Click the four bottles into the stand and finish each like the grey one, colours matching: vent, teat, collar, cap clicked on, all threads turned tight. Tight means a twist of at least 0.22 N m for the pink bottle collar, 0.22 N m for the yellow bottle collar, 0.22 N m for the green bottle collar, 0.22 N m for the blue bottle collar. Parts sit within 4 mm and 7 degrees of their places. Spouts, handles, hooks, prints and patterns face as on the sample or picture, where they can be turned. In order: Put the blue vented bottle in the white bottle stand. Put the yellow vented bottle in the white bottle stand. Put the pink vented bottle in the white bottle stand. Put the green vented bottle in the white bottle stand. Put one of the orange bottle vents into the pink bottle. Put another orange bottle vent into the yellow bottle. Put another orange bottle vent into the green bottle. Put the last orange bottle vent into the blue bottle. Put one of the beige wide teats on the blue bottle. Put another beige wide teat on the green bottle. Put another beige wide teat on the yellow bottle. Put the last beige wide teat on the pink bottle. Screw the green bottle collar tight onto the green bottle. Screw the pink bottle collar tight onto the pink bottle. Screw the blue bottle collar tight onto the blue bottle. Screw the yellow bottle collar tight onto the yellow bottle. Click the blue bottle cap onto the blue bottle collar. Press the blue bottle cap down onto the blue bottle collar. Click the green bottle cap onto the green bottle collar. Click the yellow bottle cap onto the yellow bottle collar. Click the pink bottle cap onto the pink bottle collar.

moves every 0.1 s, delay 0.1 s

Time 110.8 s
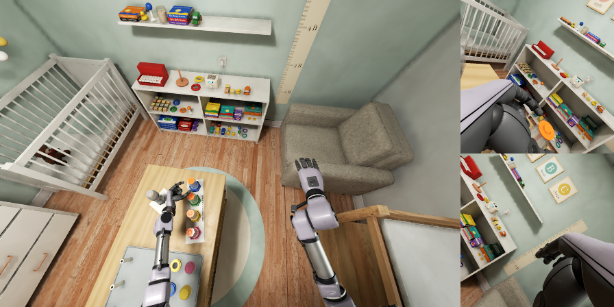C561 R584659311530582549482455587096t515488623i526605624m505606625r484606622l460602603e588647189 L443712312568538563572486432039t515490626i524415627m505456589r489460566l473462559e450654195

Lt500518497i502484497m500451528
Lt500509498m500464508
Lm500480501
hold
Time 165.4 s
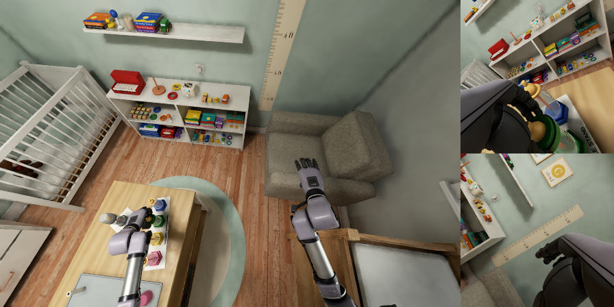C561 R577660313530582549481455587096t515488623i526605624m505606625r484606622l460602603e581649191 L391720274500600500508500400050t515487624i523422626m505423625r489459563l473462557e418648178

L500500500500548499500
L500500500500548499500
L500500500499548499500
L500500500499549499500
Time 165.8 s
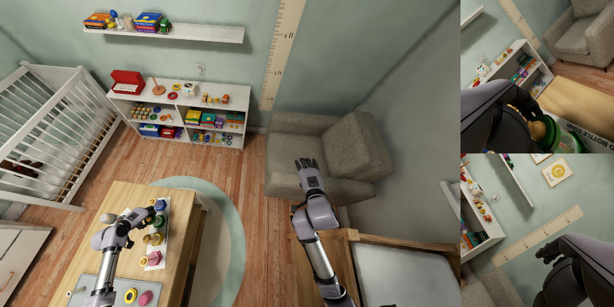C561 R577660313530582549481455587096t515488623i526605624m505606625r484606622l460602603e581649191 L392720274499600501441500419049t515487624i523422626m505423625r489459563l473462557e406644189

L500500500499549500500
L501500499499549500500
L500500499499549500500
L500500499498550500500
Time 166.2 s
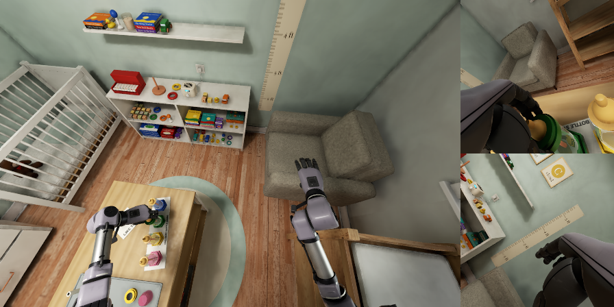C561 R577660313530582549481455587096t515488623i526605624m505606625r484606622l460602603e581649191 L392720275499600502403500476049t515487624i523422626m505424625r489459563l473462557e407643210

L500500499498550500500
L500499499498549501500
L500499499498548501500
L500499499498540501500
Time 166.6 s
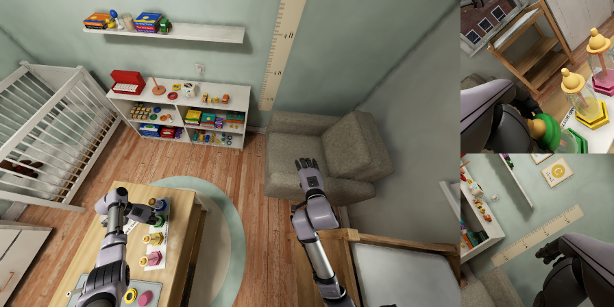C561 R577660313530582549481455587096t515488623i526605624m505606625r484606622l460602603e581649191 L392720275500600502407500537049t516487624i523421626m505423625r489459563l473462557e412641226

L500499499498530501500
L500499499498517501500
hold
L499499499499501501500
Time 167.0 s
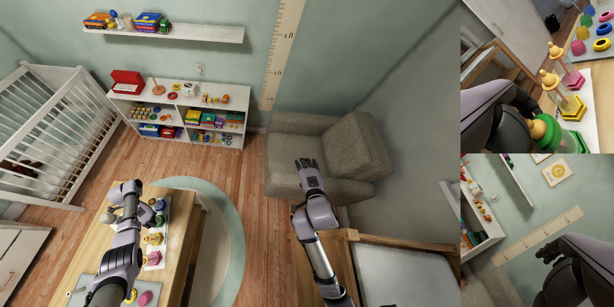C561 R577660313530582549481455587096t515488623i526605624m505606625r484606622l460602603e581649191 L392720274501600501433500574049t515487624i523422626m505424625r489459563l473462557e419639236

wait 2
Lt500498500m500501500
Lt500499500i500501500
Lt500501500i500499500m500499500
hold
Lt500501500i500498500m500499500
L500500500t500501500m500499500
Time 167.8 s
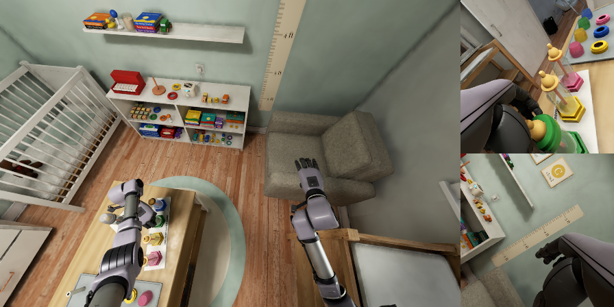C561 R577660313530582549481455587096t515488623i526605624m505606625r484606622l460602603e581649191 L392720274500600500433500574051t515488624i523421626m505422625r489459563l473462557e419639236

Lt500503500i500497500m500497500
Lt500504500i501495500m500492500r500500501l500500501
Lt500503500m500494500r500501502
Ll500501502
Lt501500500r500500502
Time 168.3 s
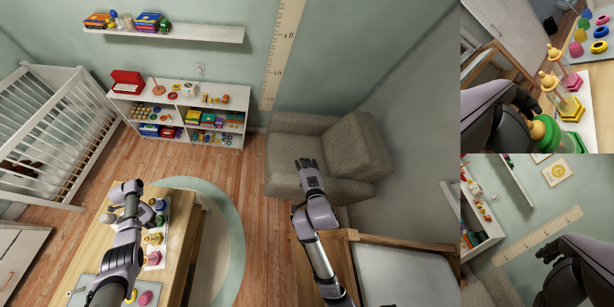C561 R577660313530582549481455587096t515488623i526605624m505606625r484606622l460602603e581649191 L392720274500600500433500575061t514492624i524415626m505415625r489460565l473462559e419639236

Lr500500501
L500500500500498500500
L500500500500488500500
L499500500500475500500
L499500499500462500500
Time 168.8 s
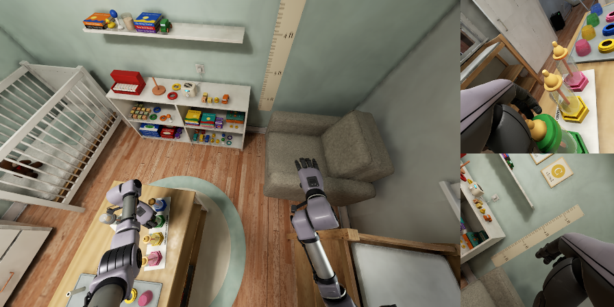C561 R577660313530582549481455587096t515488623i526605624m505606625r484606622l460602603e581649191 L392720274500600500421500561061t515492624i524415626m505415625r489460566l473463559e416640234

L500500499501452499500
L499500499501446499500
L499500499501445499500
L500500500501446499500
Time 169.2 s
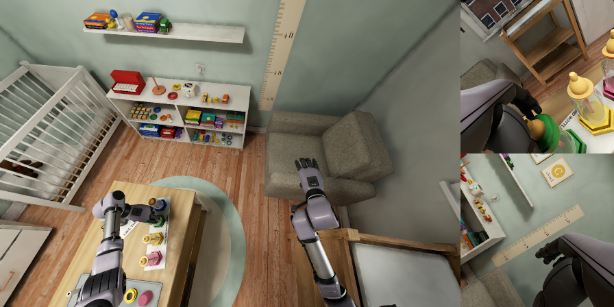C561 R577660313529582549481455587096t515488623i526605624m505606625r484606622l460602603e581649191 L391720274499600500400499492061t515492624i524415626m505415625r489460566l473463559e407643213

L501500500501446498500
L501500500501446499500
L500500499501447499500
L501500499502447499500
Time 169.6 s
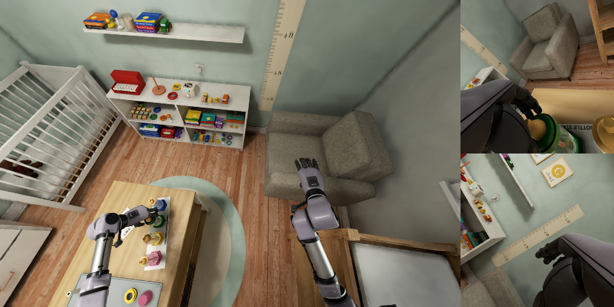C561 R577660313529582549481455587096t515488623i526605624m505606625r484606622l460602603e581649191 L391720274500600499429499430061t515492624i524415626m505415625r489460566l473463559e405644195

L500500500501446500500
L501500500501446500500
L501499501501448501500
L501499501501448501500
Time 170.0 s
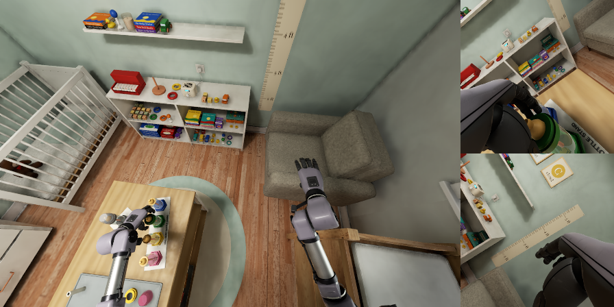C561 R577660313530582549481455587096t515488623i526605624m505606625r484606622l460602603e581649191 L391720274501600500507499400061t515492624i524415626m505415625r489460566l473463559e419649178

L501500501501448501500
L501501500500448501500
L500500500500447501500
L500499501500446501500
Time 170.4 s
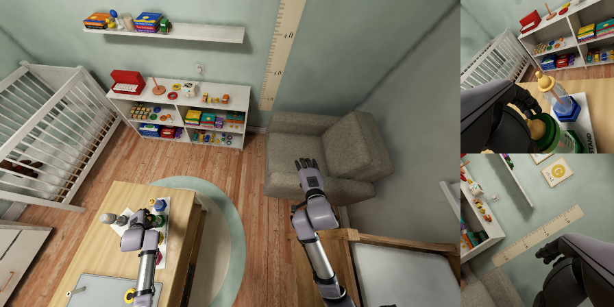C561 R577660313530582549481455587096t515488623i526605624m505606625r484606622l460602603e581649191 L391720274502600500568499427061t515492624i524415626m505415625r489460566l473463559e433653180

L500500501499446501500
L500500501499445501500
L500499501499445501500
L500499500499445501500
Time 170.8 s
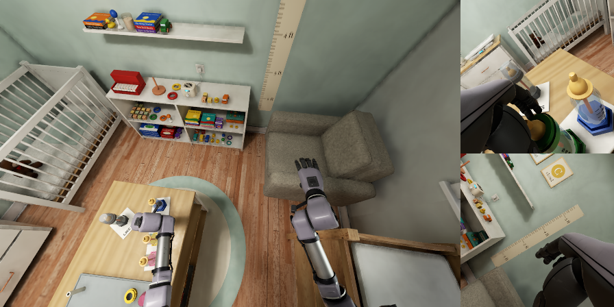C561 R577660313530582549481455587096t515488623i526605624m505606625r484606622l460602603e581649191 L391720274501600502600499507061t515492624i524415626m505415625r489460566l473463559e444655200

L500499501499446500500
L500499501499446500500
L499499501498447500500
L500499500498446499500
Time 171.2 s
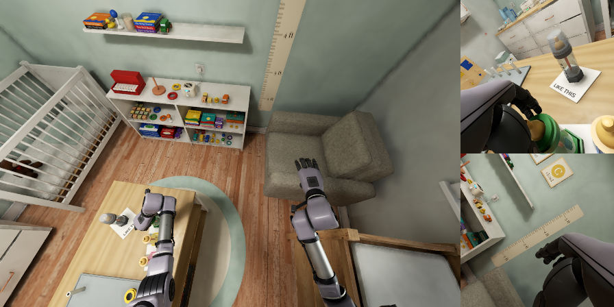C561 R577660313530582549481455587096t515488623i526605624m505606625r484606622l460602603e581649191 L391720274500600502565499576061t515492624i524415626m505415625r489460566l473463559e440651221

L500499500499446499500
L499498500499454499500
L500498500499465499500
L500499500499479499500
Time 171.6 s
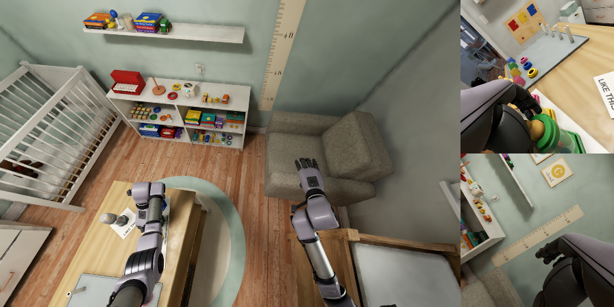C561 R577660313530582549481455587096t515488623i526605624m505606625r484606622l460602603e581649191 L391720274500600501509499600061t515492624i524415626m505415625r489460566l473463559e433646232

hold
hold
L501500500500500500500
hold
Lt500499500m500501500
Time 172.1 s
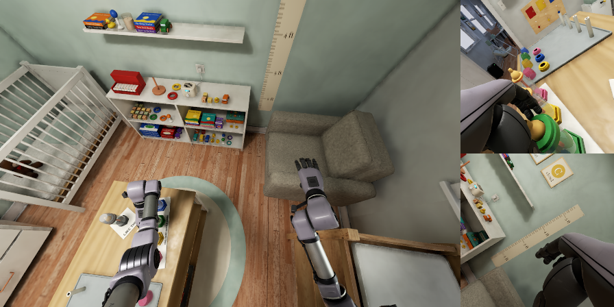C561 R577660313530582549481455587096t515488623i526605624m505606625r484606622l460602603e581649191 L391720274500600500497500600061t515492624i524415626m505415625r489460566l473463559e430643235

Lt500495500i500504500m500505500
hold
Lt500495500i500504500m500505500
Lt500496500i500505500m500505500
Lt500496500i500505500m500505500
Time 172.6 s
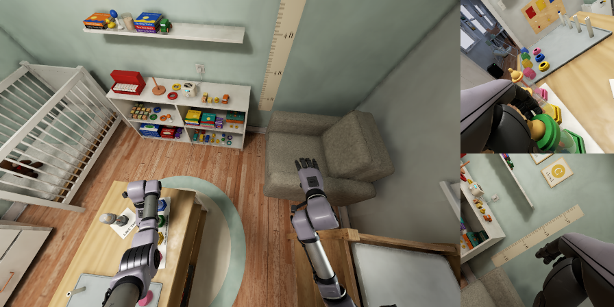C561 R577660313530582549481455587096t515488623i526605624m505606625r484606622l460602603e581649191 L391720274500600500497500600052t515487624i524419626m505420625r489460566l473463559e430643235

Lt500501500i500505500m500500499
Lt500497500i500501500m500501500
Lr500500498l500499498
L500500500500509500500m500502500
L500500500500520500500r500500498
L500501500500533500500l500500499
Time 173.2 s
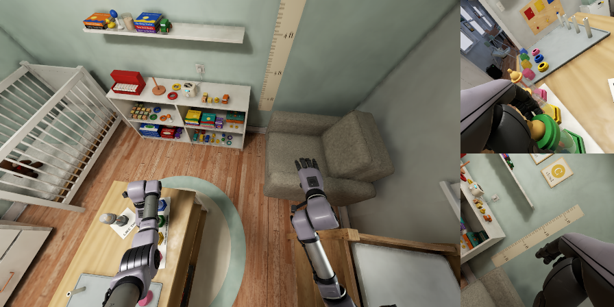C561 R577660313530582549481455587096t515488623i526605624m505606625r484606622l460602603e581649191 L391720274500600500506500600050t516486625i523421626m505421626r489460564l473462558e432645234

L499501500500543500500r500499499l500500499
L500501500500548501500
L500501500500549501500
L501501500500550501500
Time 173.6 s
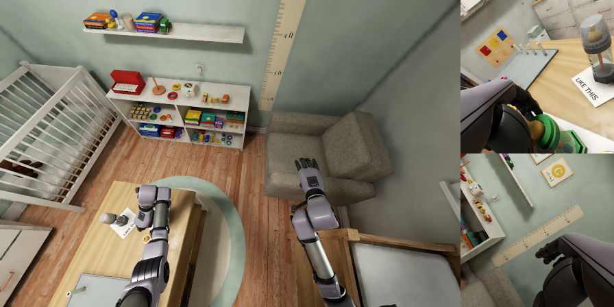C561 R577660313530582549481455587096t515488623i526605624m505606625r484606622l460602603e581649191 L391720274501600500556499583049t516486625i523421626m505421626r489459563l473462557e438650225

L501501500501549500500
L501501500501549500500
L500501500501550501500
L500501500501550501500
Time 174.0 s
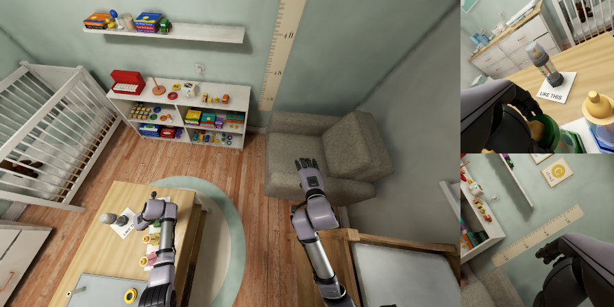C561 R577660313530582549481455587096t515488623i526605624m505606625r484606622l460602603e581649191 L391720275501600500597499525049t516486625i523421626m505421626r489459563l473462557e444655206

L500501500501550500500
L500501500501549500500
L500501499501550500500
L500500499501548499500
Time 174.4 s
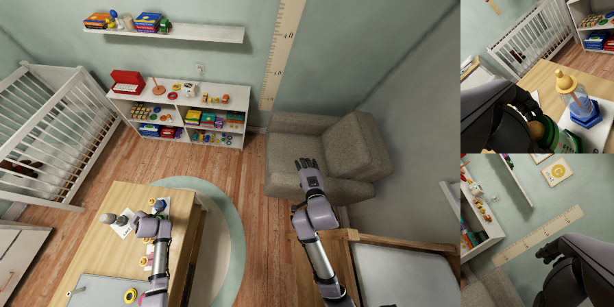C561 R577660313530582549481455587096t515488623i526605624m505606625r484606622l460602603e581649191 L392721275500600499584500445049t516486625i523421626m505421626r489459563l473462557e439655185

L500500499501549499500
L500501500501550500500t498498500
L499500500500549500500
L499500500500550499500
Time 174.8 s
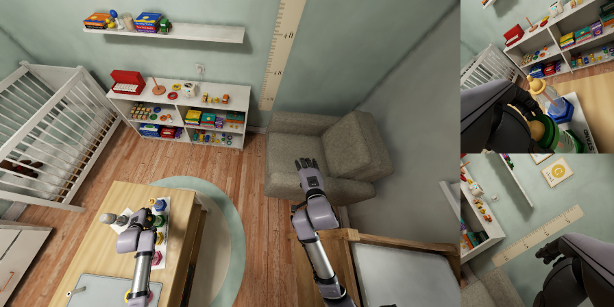C561 R577660313530582549481455587096t515488623i526605624m505606625r484606622l460602603e581649191 L392721274499600500527500404049t515486625i523421626m505421625r489459563l473462557e424650178

L499500500500550498500
L499500500500550498500
L499500500500550499500
L499499500500550499500
